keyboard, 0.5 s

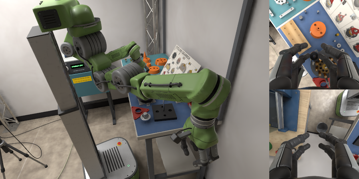R 142 479 315, 0 100 0, -39 0 92, 25, tips 18 -20 146, 18 21 146, -18 21 146, -18 -20 147. L -7 601 1082, 17 93 32, 89 -1 -46, 35, tips 18 26 147, 18 -25 147, -18 -19 149, -18 19 149. Base. Camera 759, -6 56 83, 99 11 0

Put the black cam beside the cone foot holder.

L> a28 f4 w110 q13
